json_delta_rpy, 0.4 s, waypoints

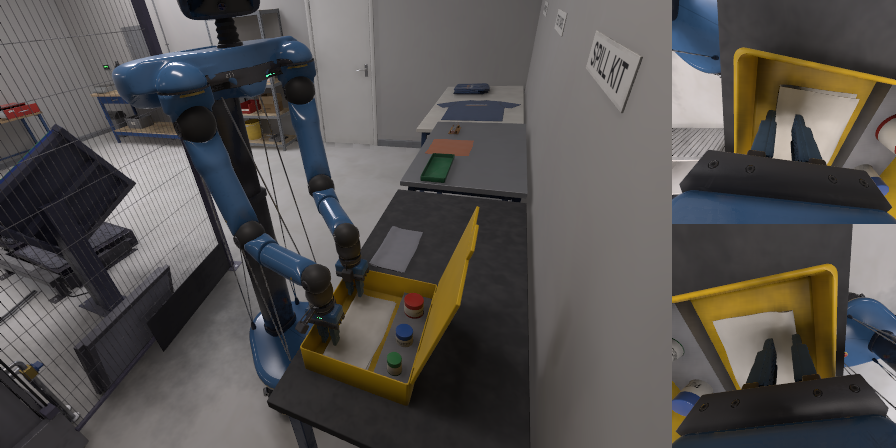R 557 -264 912, 6 1 -100, -96 -26 -6, 24. L 505 -71 911, 6 1 -100, 96 25 7, 24. Base. Camera 1032 -694 1702, -58 62 -54, 77 63 -10

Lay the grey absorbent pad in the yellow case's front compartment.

{"right": {"position": {"x": 8.2, "y": 16.7, "z": 75.9}, "rotation": {"roll": 3.2, "pitch": -11.3, "yaw": -0.3}, "grip": 0.29}, "left": {"position": {"x": 9.2, "y": 16.3, "z": 75.8}, "rotation": {"roll": 2.9, "pitch": -11.0, "yaw": -0.3}, "grip": 0.29}, "base": {"forward": 0.0, "left": -0.2, "turn_left": 0.0}}
